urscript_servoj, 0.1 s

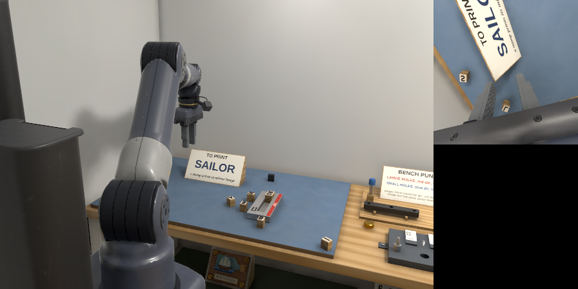R joints -19 53 44 1 82 -70, 631 200 126, 0 1 -100, -100 2 0, 34. Torso joints 477. Base. Camera -502 -433 537, 86 40 -31, 43 -90 0
servoj([-0.3332, 0.9312, 0.7704, 0.0104, 1.4383, -1.2171])
rq_move(177)
set_torso([0.477])
set_base([0.000, 0.000, 0.0000])

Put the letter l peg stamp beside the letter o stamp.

servoj([-0.3765, 1.0030, 0.6416, 0.0080, 1.4945, -1.4326])
